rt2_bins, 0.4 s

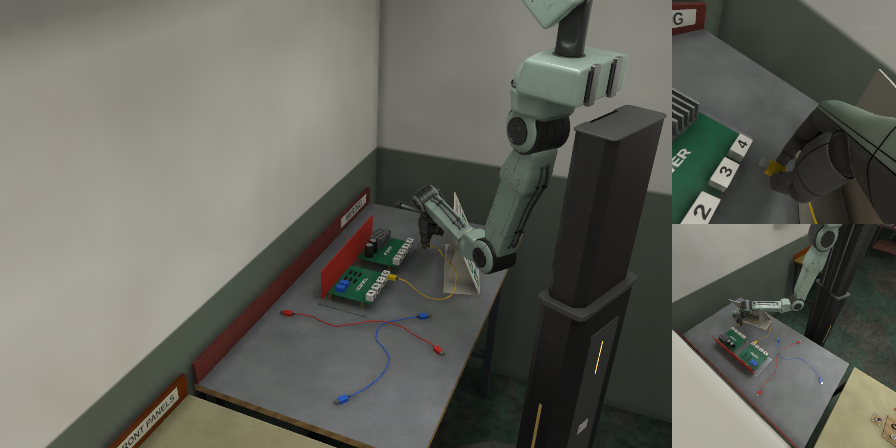R 577 -216 73, 7 4 -100, 34 -94 -1, 3, tips 19 42 149, 21 72 151, 8 54 76, -13 51 68. Base. Camera -716 1316 1221, 67 -57 -48, -66 -75 -1

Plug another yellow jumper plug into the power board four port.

0 141 127 118 128 128 128 255 128 128 128 128 128 128 128 128 128 128 128 128 128 128 128
